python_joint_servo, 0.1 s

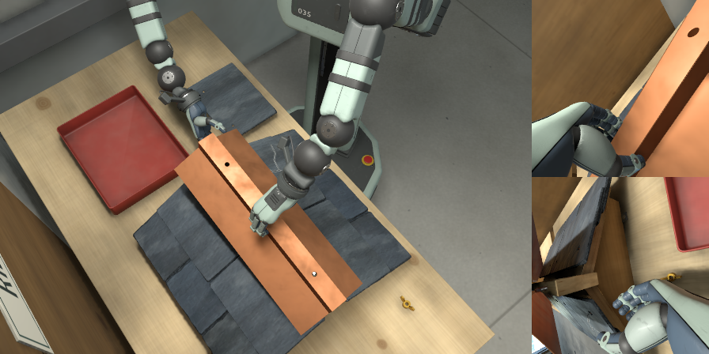R joints 93 62 43 115 -11 -14 39, 440 -103 937, 8 98 16, 42 11 -90, 36, tips 13 15 105, 18 63 106, 3 64 105, -10 64 102. L joints 136 -9 -6 92 -23 -7 -9, 603 115 1016, 0 0 -100, -91 42 0, 34, tips 14 -14 105, 17 -61 105, 3 -61 105, -10 -61 102. Torso joints 760. Base. Camera 973 325 2037, -40 -23 -89, -48 88 -1
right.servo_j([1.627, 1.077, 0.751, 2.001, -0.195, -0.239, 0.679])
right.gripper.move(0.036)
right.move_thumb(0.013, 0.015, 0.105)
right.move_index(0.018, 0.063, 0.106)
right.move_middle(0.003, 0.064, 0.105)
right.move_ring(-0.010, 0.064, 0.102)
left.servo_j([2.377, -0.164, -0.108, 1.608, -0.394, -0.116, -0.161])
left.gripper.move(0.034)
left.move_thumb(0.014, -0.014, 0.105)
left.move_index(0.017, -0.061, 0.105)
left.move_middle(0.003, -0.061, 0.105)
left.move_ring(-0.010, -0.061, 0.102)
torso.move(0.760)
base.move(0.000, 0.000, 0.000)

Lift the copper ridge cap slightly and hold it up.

right.servo_j([1.624, 1.072, 0.753, 1.997, -0.196, -0.239, 0.681])
right.move_thumb(0.012, 0.015, 0.105)
right.move_index(0.018, 0.064, 0.106)
left.servo_j([2.387, -0.135, -0.120, 1.493, -0.401, -0.238, -0.140])
left.gripper.move(0.000)
left.move_thumb(0.015, -0.044, 0.095)
left.move_index(0.017, -0.045, 0.101)
left.move_middle(0.003, -0.051, 0.102)
left.move_ring(-0.011, -0.057, 0.102)
